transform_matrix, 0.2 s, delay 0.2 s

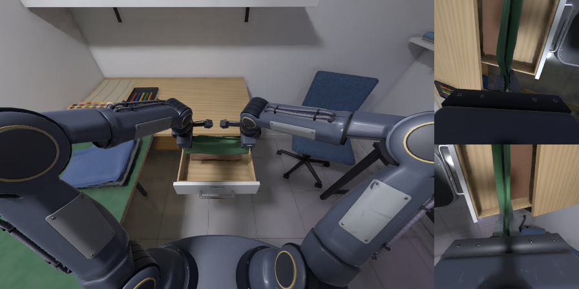R 496 -110 971, 35 0 -93, 93 1 35, 9. L 494 114 970, 36 0 -93, -93 -1 -36, 9. Base. Head 0 49. Camera 51 0 1462, 66 0 -75, 0 -100 0
right matrix: -0.009 0.935 0.355 0.496 1.000 0.011 -0.003 -0.110 -0.006 0.355 -0.935 0.971; gripper: 0.009
left matrix: 0.010 -0.934 0.356 0.494 -1.000 -0.012 -0.004 0.114 0.009 -0.356 -0.934 0.970; gripper: 0.009
base: 0.000 0.000 0.000
head: 0.000 0.851

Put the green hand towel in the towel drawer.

right matrix: -0.008 0.887 0.461 0.533 1.000 0.008 0.002 -0.110 -0.002 0.461 -0.887 0.918; gripper: 0.004
left matrix: 0.004 -0.890 0.455 0.532 -1.000 -0.005 0.000 0.115 0.002 -0.455 -0.890 0.918; gripper: 0.004
